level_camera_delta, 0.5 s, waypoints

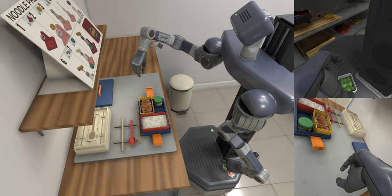R -69 646 839, 0 100 0, -57 0 -82, 9, tips 15 30 124, 15 64 126, 6 43 74, -10 40 66, -22 39 60. L 512 1178 507, 18 87 47, 93 0 -36, 79, tips 15 0 124, 24 -94 126, 6 -94 125, -10 -40 66, -22 -39 60. Base. Camera 1534, -4 72 70, 100 5 0

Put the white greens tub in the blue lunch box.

R500509500500500500500t500500500i500500499m500500500r500500500l500500500 L499509500500500500501t500500500i500500500m500500500r500500500l500500500 B500500500
